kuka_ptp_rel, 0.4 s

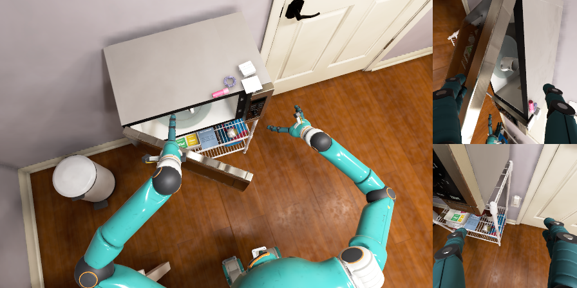R joints 50 60 -17 104 -137 59 -68, 654 -298 71, 74 15 -66, 26 -96 7, 126, tips 0 -75 146, 12 74 147, -12 74 147. L joints 118 75 -63 108 -103 76 47, 613 166 334, 67 -16 -72, 69 -23 69, 126, tips 0 75 146, 12 -74 147, -12 -74 147. Torso joints 395. Camera 308 122 1198, 28 -9 -96, -31 -95 0

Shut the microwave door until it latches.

R: PTP_REL {A1 -0.20, A2 -0.24, A3 -0.23, A4 -0.28, A5 -0.18, A6 -0.26, A7 -0.09}
R: GRIP(125.8)
L: PTP_REL {A1 2.00, A2 -9.57, A3 -2.84, A4 -8.11, A5 -4.74, A6 0.36, A7 5.82}
L: GRIP(125.9)
SET_torso({t1 1.9})
